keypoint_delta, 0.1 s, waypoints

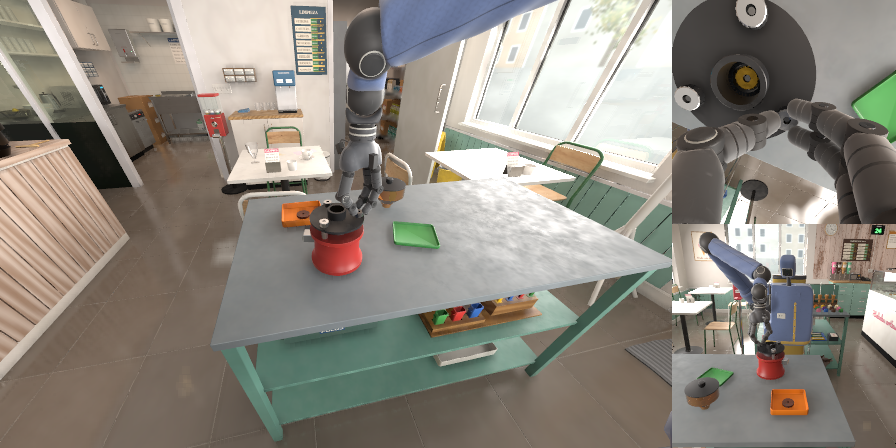R 58 305 524, 0 100 0, 81 0 59, 6, tips 0 -15 176, 15 12 177, -15 15 177. Camera 1334, 0 57 82, 100 0 0

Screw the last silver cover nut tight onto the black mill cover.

R499503500502501512499501489t500504499i500499500m500496499
